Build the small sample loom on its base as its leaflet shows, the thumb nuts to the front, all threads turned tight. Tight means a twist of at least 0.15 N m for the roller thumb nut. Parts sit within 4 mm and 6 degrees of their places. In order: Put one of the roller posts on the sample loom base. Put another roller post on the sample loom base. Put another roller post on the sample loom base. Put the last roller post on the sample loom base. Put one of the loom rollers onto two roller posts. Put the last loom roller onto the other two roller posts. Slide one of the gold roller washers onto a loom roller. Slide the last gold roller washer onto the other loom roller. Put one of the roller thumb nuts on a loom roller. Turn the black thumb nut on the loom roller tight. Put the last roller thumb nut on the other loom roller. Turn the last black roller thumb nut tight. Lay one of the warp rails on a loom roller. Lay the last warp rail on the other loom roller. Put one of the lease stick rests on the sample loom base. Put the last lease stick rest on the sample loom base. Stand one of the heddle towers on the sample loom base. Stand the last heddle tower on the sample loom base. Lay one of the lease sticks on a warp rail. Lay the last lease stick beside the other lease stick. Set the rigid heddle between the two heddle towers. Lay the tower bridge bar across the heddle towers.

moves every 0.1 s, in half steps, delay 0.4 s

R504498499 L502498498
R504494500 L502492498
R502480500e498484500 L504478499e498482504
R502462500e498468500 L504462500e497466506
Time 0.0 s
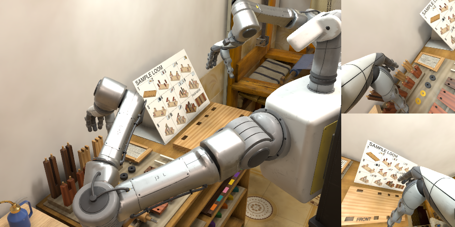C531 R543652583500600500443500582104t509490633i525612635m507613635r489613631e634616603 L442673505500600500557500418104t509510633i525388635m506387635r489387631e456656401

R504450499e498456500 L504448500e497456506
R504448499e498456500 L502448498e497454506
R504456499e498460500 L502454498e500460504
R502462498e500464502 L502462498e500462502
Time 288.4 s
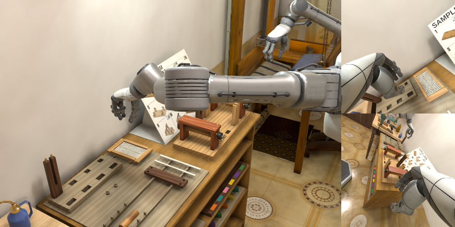C531 R617670656500600500412500452043t514521634i525580636m507580635r489543571e708646628 L454674533491599506584511447023t515469634i526429635m507430635r489457571e507598436

L414490433e497500508
L413490435e494498517
L415488435502498502500
L415490435
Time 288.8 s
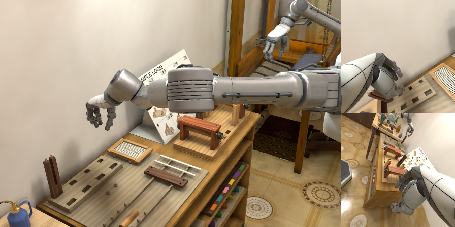C531 R617670656500600500412500452043t514521634i525580636m507580635r489543571e708646628 L432672517491599506584511447023t515469634i526429635m507430635r489457571e509597432

L414490433
L415492437
L430512449
L448536463
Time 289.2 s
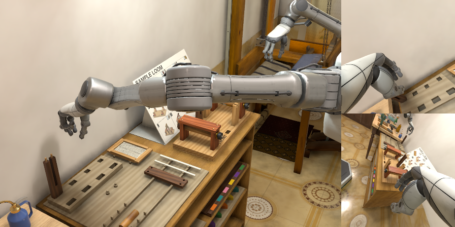C531 R617670656500600500412500452043t514521634i525580636m507580635r489543571e708646628 L414671503491599507584511448023t515469634i526429635m507430635r489457571e508597435

L470554480
L491562495
L500564500
L504562500
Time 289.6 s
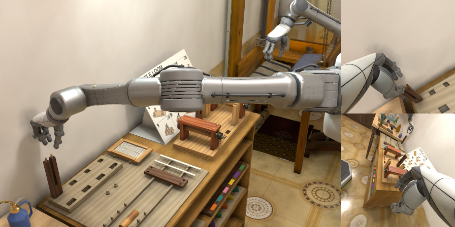C531 R617670656500600501412500452043t514521634i525580636m507580635r489543571e708646628 L398674492491599508584512448023t515469634i526429635m507430635r489457571e503604444

L504550500e493530525
L504538500
L504518500
hold
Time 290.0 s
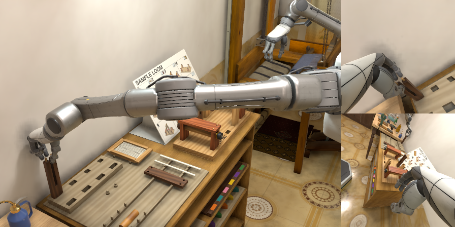C531 R617670656500600500412500452043t514521634i525580636m507580635r489543571e708646628 L396688491491599507585511448023t515469634i526429635m507430635r489457571e501613448

hold
hold
hold
hold
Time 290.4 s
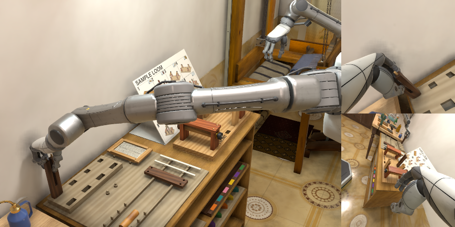C531 R617670656500600500412500452043t514521634i525580636m507580635r489543571e708646628 L396693491491599507585512448023t515469634i526429635m507430635r489457571e501615450

L506496501
L508494501
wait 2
L504498500
hold
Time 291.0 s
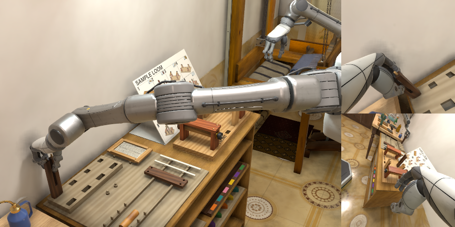C531 R617670656500600500412500452043t514521634i525580636m507580635r489543571e708646628 L396693491491599507585512448023t515469634i526429635m507430635r489457571e501614450

Lt500499500i500501500m500502500
L504496500500500502500t500497500i500504500m500504500
Lm500504500
Lt500497500i500504500m500504500
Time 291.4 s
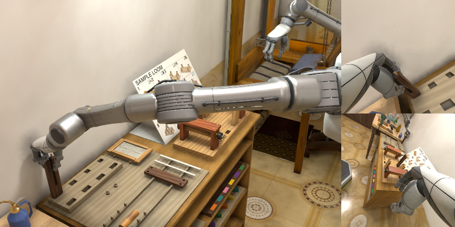C531 R617670656500600500412500452043t514521634i525580636m507580635r489543571e708646628 L397693491491599507585512448023t515469634i526429635m507430635r489457571e501614450

Lt500497500i500504500m500504500
Li500504500m500504500
Lt500497500i500504500m500505500
Lt500501500i499500500m501500500
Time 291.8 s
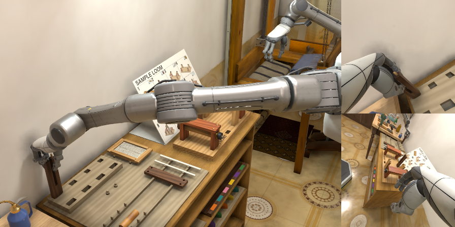C531 R617670656500600500412500452043t514521634i525580636m507580635r489543571e708646628 L397693491490599507584512448017t516466634i526433635m507433635r489457571e501614450

L504492499t500494498i499502499m500502498r500500499
L504476499t501487496i499505498m500505497r500500497
L506456501t502483495i499508498m499507497
L514438504t501485495r500500497
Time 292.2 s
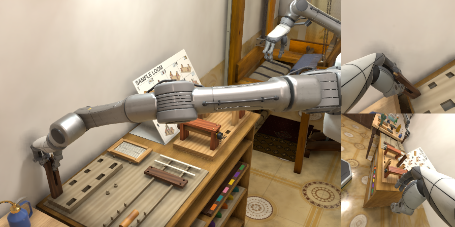C531 R617670656500600500412500452043t514521634i525580636m507580635r489543571e708646628 L396693491490599507584512448013t516465634i526436635m507437636r489457571e501614450

L521424509t501485495i498508497m499507497r500500497
L532408516t501485495r500500497
L545406526t501485496r500500497
L562422538500500498500t501485495r500499497
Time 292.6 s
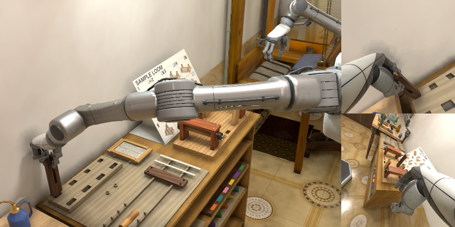C531 R616670656500600500412500452043t514521634i525580636m507580635r489543571e708646628 L397687492490599507584512448010t516463633i526437635m507437635r489457569e502609447

L576444550t501485495r500499497
L587466559t501485495r500499497
L593482564500500498500t501485495e513480479
L595488564t501485495r500499498
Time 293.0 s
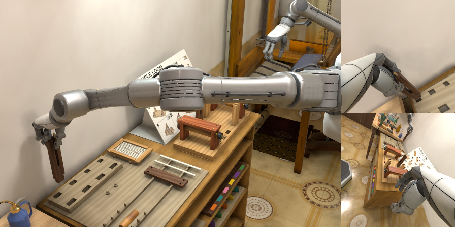C531 R617670656500600500412500452043t514521634i525580636m507580635r489543571e708646628 L404670496490599506585512448010t516463634i525437635m506438635r489456565e507598438

L593490564t500485495
L593490564t500485495r500498499
L593490562498500498500t500485495
L593490562t500485495
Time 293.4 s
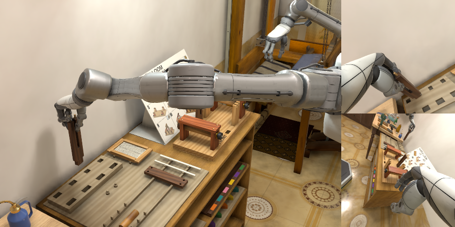C531 R617670656500600500412500452043t514521634i525580636m507580635r489543571e708646628 L422663508490599506585512448010t516463634i525437635m506438635r489455562e510593431

L595490564t500485495
L595490564t500485495
L593490564498502498500t500485495
L591490564t500485495e485496540
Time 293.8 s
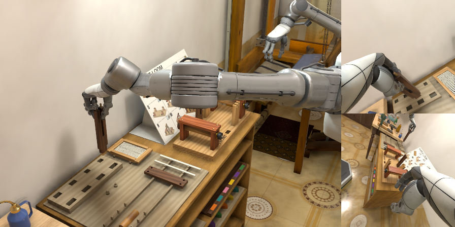C531 R617670656500600500412500452043t514521634i525580636m507580635r489543571e708646628 L441661522490599505585511449010t516463634i525437635m506438635r489453560e511592430

L591490564t500485495e484492546
L593488564498500498500t500485495
L593490562t500485495
L591492562t499485495
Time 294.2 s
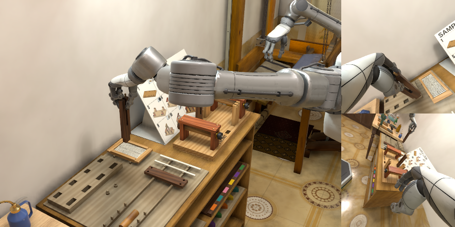C531 R617670656500600500412500452043t514521634i525580636m507580635r489543571e708646628 L460660535491599505585511448010t516463634i525437635m506438635r489453560e509592435

L591492562500500498500t499485495
L591494564t499485495
L591496564t499485495e487496589
L591496564t499485495
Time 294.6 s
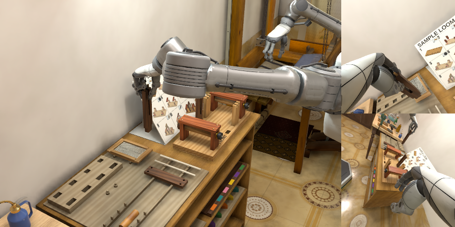C531 R617670656500600500412500452043t514521634i525580636m507580635r489543571e708646628 L479658549491600504585510448010t516463634i525437635m506438635r489453560e505592446

L591494564t499485495
L591496564t499485495
L591498562t499485495e505494603
L591502560t499485495
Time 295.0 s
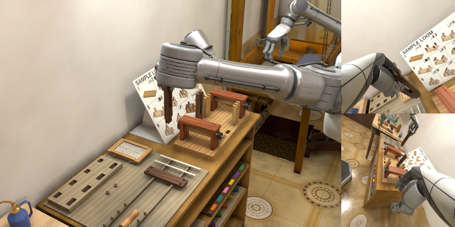C531 R617670656500600500412500452043t514521634i525580636m507580635r489543571e708646628 L496657561492600505585509449010t516463634i525437635m506438635r489453560e503592458

L594506556t499485495
L595522544t499485495i500508498
L595536530t498485495e522518595
L591550513t498485495
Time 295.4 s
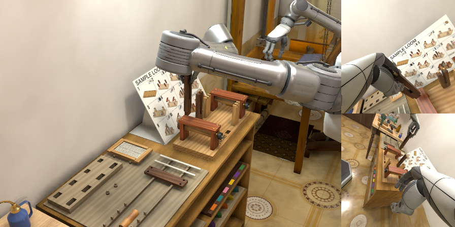C531 R617670656500600500412500452043t514521634i525580636m507580635r489543571e708646628 L515657575492600504585509448010t516463634i525437635m506438635r489453560e503591479

L588558503t498485495
L587566495t498485495
L577566495t498485495i498507497
L552562500t498485495m500506498e522544553
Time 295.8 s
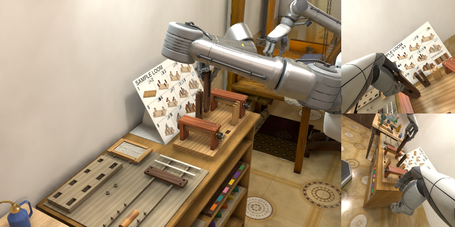C531 R617670656500600500412500452043t514521634i525580636m507580635r489543571e708646628 L537663585492600504585509448010t516463634i526437635m506437635r489453560e508594504

L528550501t498485495e516532534
L510526499t498485495
Lt498485495m500507497
L500498496500502498500t498485495
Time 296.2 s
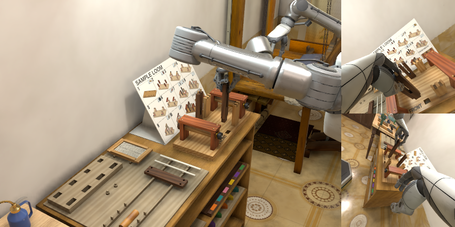C531 R617670656500600500412500452043t514521634i525580636m507580635r489543571e708646628 L554677585492600504585509448010t516463634i526437635m506438635r489453560e513604518

Lt498485495
L498498498500500500500t498485495
L498500498t498485495
L496508498500504502500t498485495
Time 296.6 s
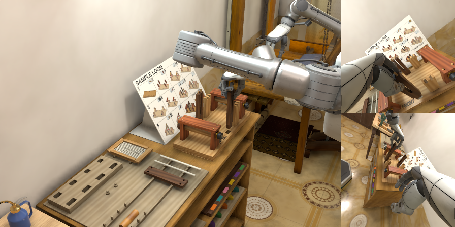C531 R617670656500600500412500452043t514521634i525580636m507580635r489543571e708646628 L556682586492600504585509448010t516463634i526437635m507437635r489453560e514607520

L494516497500508502500t498485495
L496520498502506502500t498485495
L499518496t498485495
Lt498485495
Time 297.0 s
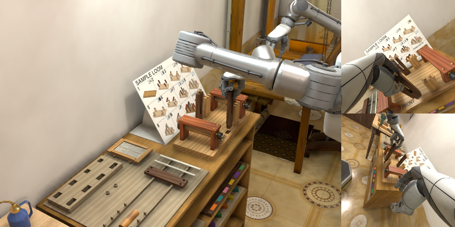C531 R617670656500600500412500452043t514521634i525580636m507580635r489543571e708646628 L556682586492600504585509448010t516463634i526437635m507437635r489453560e513607520

L500500498t498485495
Lt498485495
Lt498485495
Lt498485495
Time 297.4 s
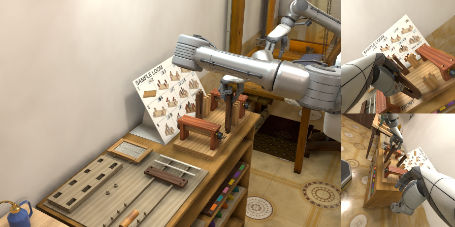C531 R617670656500600500412500452043t514521634i525580636m507580635r489543571e708646628 L555686586491599505583510445010t516463634i526437635m507437635r489453560e513610520

Lt498485495
L499500496t498485495
L497500496t498485495
Lt498485495
Lt498485495
Lt498485495
Lt498485495
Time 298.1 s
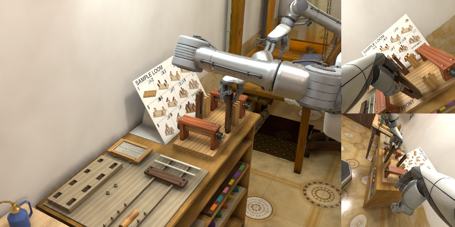C531 R617670656500600500412500452043t514521634i525580636m507580635r489543571e708646628 L555686586491599505583510445010t516463634i526437635m507437635r489453560e513610520

Lt498485495
L500502496t498485495
L500504496t498485495
L500504498t498485495
L500506498t498485495
L500510496t498485495
L499512496t498485495
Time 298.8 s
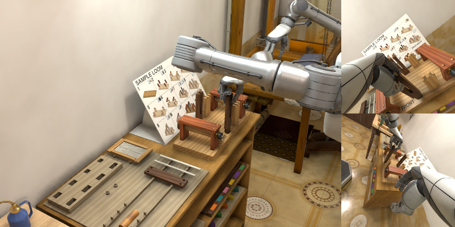C531 R617670656500600500412500452043t514521634i525580636m507580635r489543571e708646628 L555687585491599505583510445010t516463634i526437635m507437635r489453560e513610519

L499520496t498486495
L498526498t498486495
L498528498t497486495
L499524496t497487496
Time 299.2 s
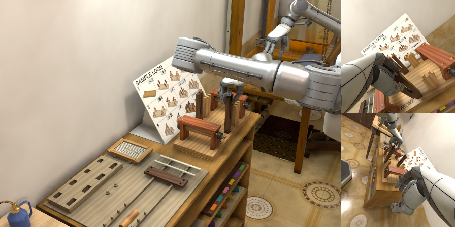C531 R617670656500600500412500452043t514521634i525580636m507580635r489543571e708646628 L555688586491599505583510445010t516463634i526437635m507437635r489453560e513612519

Lt497487496
Lt497487496
Lt497487496
Lt497486496
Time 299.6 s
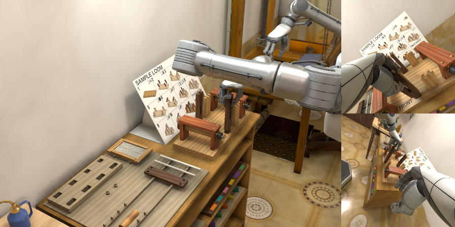C531 R617670656500600500412500452043t514521634i525580636m507580635r489543571e708646628 L555691586491599505583510445009t517462633i525437635m507437635r489453560e513614520

L499500496t497486496
L499490496t497486496e500488500
L499486496t497486495
Lt497486495i499507498
Lt497486495
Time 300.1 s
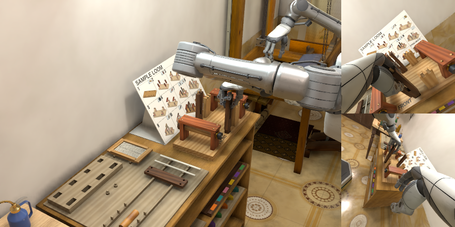C531 R617670656500600500412500452043t514521634i525580636m507580635r489543571e708646628 L555692586491599505583510445009t516462634i525437635m507437635r489453560e513615520

Lt497486495
L500498498t497486495
L500498498500500498500t497486495
L502498498500498496500t497486495
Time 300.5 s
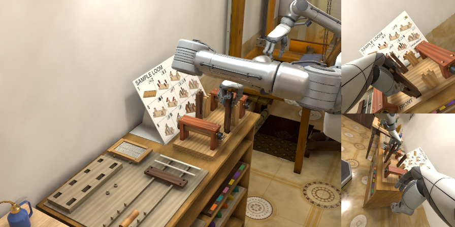C531 R617670656500600500412500452043t514521634i525580636m507580635r489543571e708646628 L555691585491599505583510445010t516463634i526437635m507437635r489453560e513613520

L504498499500496496500t497486495
Lt497486495
Lt497486495
Lt497486496
Lt497486496
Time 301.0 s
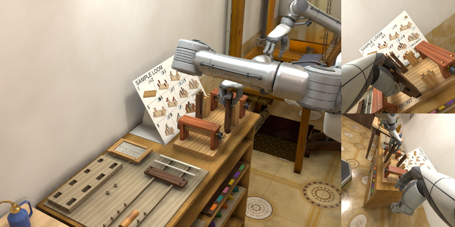C531 R617670656500600500412500452043t514521634i525580636m507580635r489543571e708646628 L555691585493600505583509446010t516463634i526437635m507437635r489453560e513613520

Lt497486495
L498500498502500500500t497486495
L498504498t497486495
L499506496t497486495
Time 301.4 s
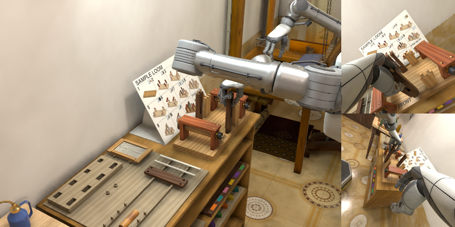C531 R617670656500600500412500452043t514521634i525580636m507580635r489543571e708646628 L556691586493600505584508446010t516463634i526437635m507437635r489453560e513613520

L500506496t497486495
L500508496t497486495
L500512498t497486495
L500518498t497486495
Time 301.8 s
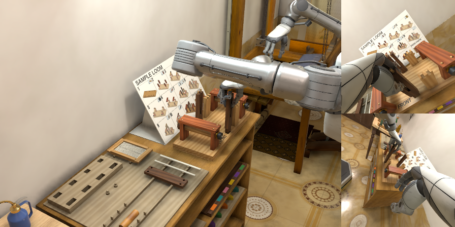C531 R617670656500600500412500452043t514521634i525580636m507580635r489543571e708646628 L555691586493600506584509446010t516463634i526437635m507437635r489453560e513614520

L500518498t497486495
L498518498t497486495
L499514496t497486496
L500506496t497486496
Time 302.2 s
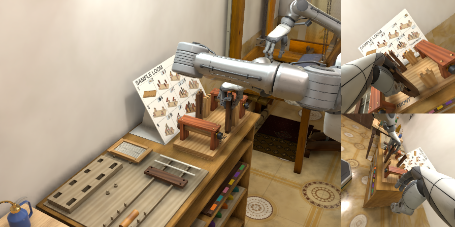C531 R617670656500600500412500452043t514521634i525580636m507580635r489543571e708646628 L555694586493600505584509446010t516463634i526437635m507437635r489453560e513616520

Lt497486496
Lt497486495m499508496
Lt497486495
L500500498500500502500t498493498i500503499m500504498
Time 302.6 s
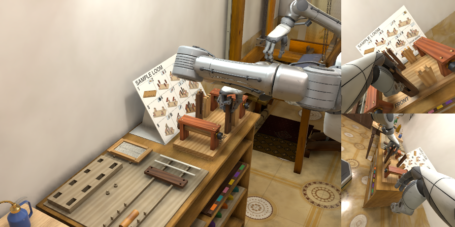C531 R617670656500600500412500452043t514521634i525580636m507580635r489543571e708646628 L555698586493600506584509446009t516463634i526437635m507437635r489453560e513619520

Lt500500501i500500501m501500500
Lt500501500i500499500m500499500
hold
L498486498t500500499i500499499m500499500e500486500
L498460498t500501500i500499500m500499500e498466498
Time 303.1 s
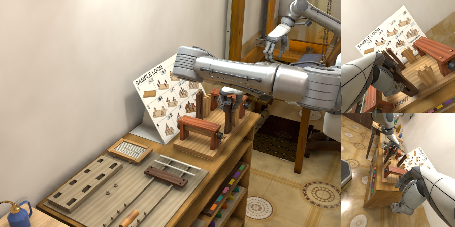C531 R617670656500600500412500452043t514521634i525580636m507580635r489543571e708646628 L555698586492600505584509446010t516463634i526437635m507437635r489453560e513619520

L500438496t499504500i500494500m500494500e493456491
L500428496t499506500r500502505e495454489
L492426485500504500500t499504500r500503507e491448475
L476426467500508500500t500501500r500503507e478442447
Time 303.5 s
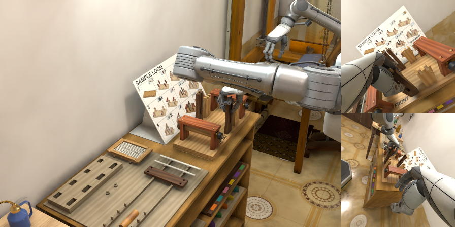C531 R617670656500600500412500452043t514521634i525580636m507580635r489543571e708646628 L555696586492600505584509446014t516465634i526435635m507435635r489453560e513616520

L463444453498516500500r500501506
L458472452498528500500
L455492454496536500500r500500503
L455500458496540500500
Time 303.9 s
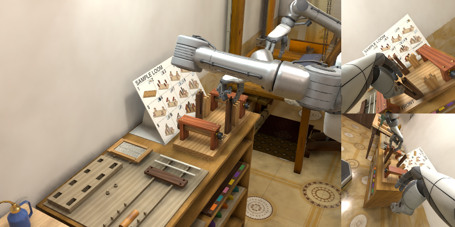C531 R617670657500600500412500452043t514521634i525580636m507580635r489543571e708646628 L554681584492600506583510445024t515470634i526430635m507430635r489456566e510604514

L457500460498540500500
L457500458498538498500
L457498456498538498500e492486388
L455500456498538500500e499482395
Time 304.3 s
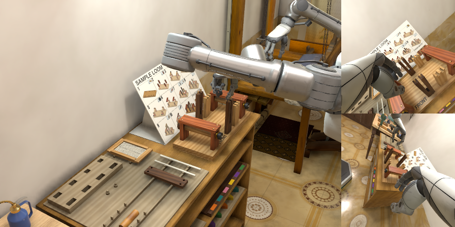C531 R617670656500600500412500452043t514521634i525580636m507580635r489543571e708646628 L545676574493600505569508428024t515469634i526429635m507430635r489456571e503601492

L457500458498538500500
L457500460498538498500
L457498460498538498500
L455498460498538500500
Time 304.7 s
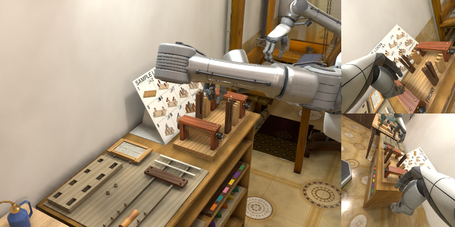C531 R617670656500600500412500452043t514521634i525580636m507580635r489543571e708646628 L536676566495600505546507411024t515469634i526429635m507430635r489457571e501598469

L457500458496540500500
L457500458496538498500
L459502461498538498500
L457510460498538500500
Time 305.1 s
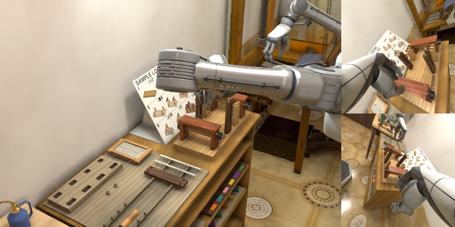C531 R617670656500600500412500452043t514521634i525580636m507580635r489543571e708646628 L527676558497600504519505402024t515469634i526429635m507430635r489457571e503595451

L457528460498538502500
L458552463496538501500
L464576465496536501500
L469594470496530500500
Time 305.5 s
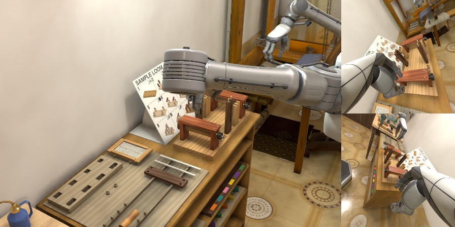C531 R617670656500600500412500452043t514521634i525580636m507580635r489543571e708646628 L518677549499600503491503400024t515469634i526429635m507430635r489457571e507589442

L473604470496526500500
L477606473498524502500
L481594477498522502500
L484576482498518502500
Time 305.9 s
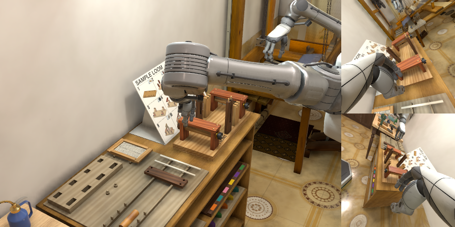C531 R617670656500600500412500452043t514521634i525580636m507580635r489543571e708646628 L509690542499600502465502406024t515469634i526429635m507430635r489457571e506590447

L490550487500510500500
L497522494500504500500
hold
hold
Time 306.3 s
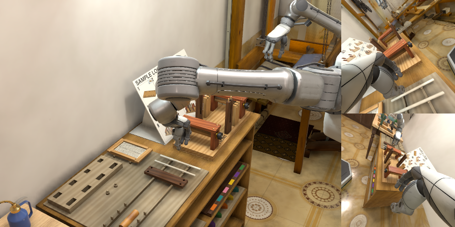C531 R617670656500600500412500452043t514521634i525580636m507580635r489543571e708646628 L504711537499600501450500413024t515469634i526429635m507430635r489457571e501603452

hold
hold
hold
L502496500
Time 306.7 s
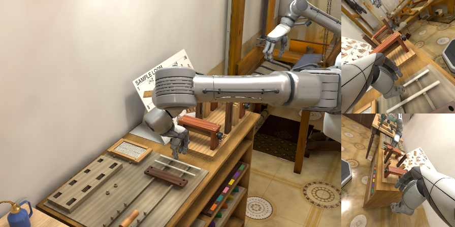C531 R617670656500600500412500452043t514521634i525580636m507580635r489543571e708646628 L503716536500600501447500415024t515469634i526429635m507430635r489457571e501606453

hold
hold
hold
hold
Le499522488
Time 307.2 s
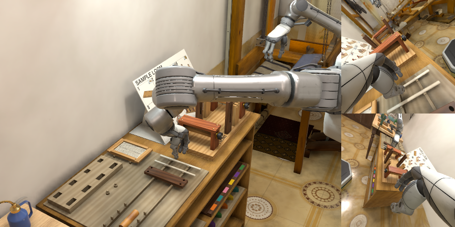C531 R617670656500600500412500452043t514521634i525580636m507580635r489543571e708646628 L503715536499600500447500415024t515469634i526429635m507430635r489457571e501606453

L504498499e502540470
L502500496e502548470
Le504546470
Le503550474
Re494502501 Le505552474
Re494500501 Le507552477
